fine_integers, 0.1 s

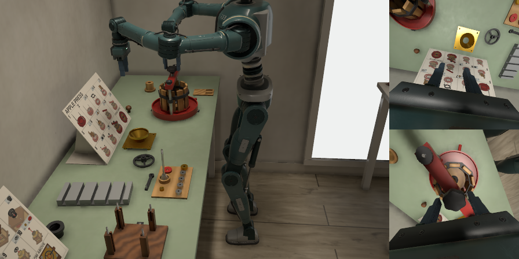R 390 -43 251, -1 1 -100, -93 36 1, 64. L 560 222 335, 0 1 -100, 1 100 1, 44. Base. Camera 43 1803 973, 11 -86 -51, -99 -11 -4
38972,-4261,25086,17775,-25881,-201,6446,55959,22245,33498,-210,-31379,-132,4440,0,0,0

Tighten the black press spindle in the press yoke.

39072,-4272,24987,17790,-25865,-205,2446,55964,22250,33454,-212,-31374,-133,4440,0,10,1
